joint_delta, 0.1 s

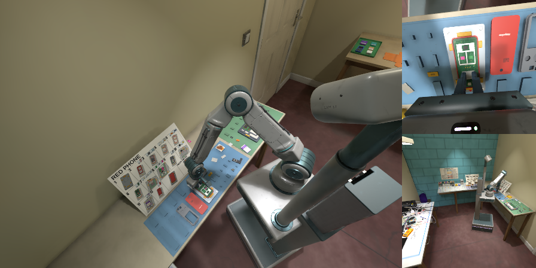R joints -33 44 35 117 -46 34 77, 273 392 32, 0 0 -100, -39 92 0, 13. Torso joints 531. Base. Camera -121 480 985, 58 -21 -79, -43 -90 -8

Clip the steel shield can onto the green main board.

R497504496499497497502500 B500500500
